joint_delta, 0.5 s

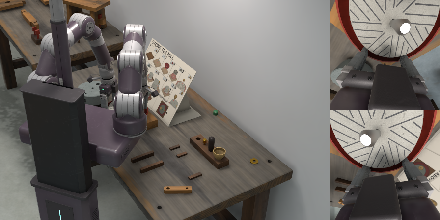R joints -19 37 28 92 3 22 -74, 436 -57 83, 1 2 -100, 100 -1 0, 94. L joints -12 35 30 92 5 22 -84, 439 100 85, 0 -4 -100, -100 1 0, 94. Torso joints 757. Base. Camera -1357 -890 1395, 78 31 -55, 37 -93 0

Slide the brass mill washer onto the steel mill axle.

R514489508508535488454500 L513493506504525494464500 B500500500
